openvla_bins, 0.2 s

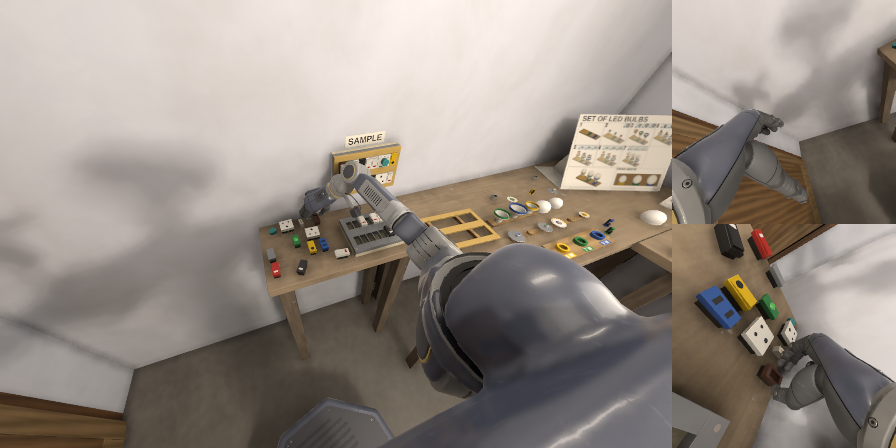R -76 -34 814, -16 34 93, -94 25 -25, 29, tips 15 25 124, 24 69 126, 6 69 125, -10 40 66, -22 39 59. L -467 172 212, 0 71 70, 57 58 -59, 96, tips 15 12 123, 21 -106 124, 4 -106 125, -13 -107 122, -28 -104 102. Base. Head -35 45. Camera 586, 0 -71 -70

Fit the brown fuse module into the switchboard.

128 133 133 128 128 128 77 128 128 128 128 128 128 128 128 128 128 128 128 128 128 128 128 128 128 128 128 128 255 128 128 128 128 128 128 128 128 128 128 128 128 128 128 128 128 128 128 128 128
